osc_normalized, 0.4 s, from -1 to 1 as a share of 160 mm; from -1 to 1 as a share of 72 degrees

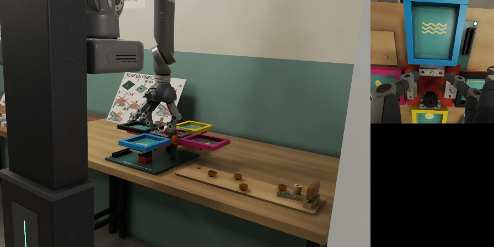R 471 107 928, 1 0 -100, -5 100 0, 62, tips 0 -44 175, 30 124 157, 0 42 178, -30 122 159. Base. Camera -595 -775 1267, 79 57 -22, 59 -80 5

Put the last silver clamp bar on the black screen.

[-0.022, -0.413, 0.119, -0.004, 0.003, 0.020, 0.09, 0.000, 0.000, 0.000, 0.000, 0.000, 0.000, 0.000, 0.000, 0.000, 0.000, 0.000, 0.000, 0.000, 0.000, 0.000]
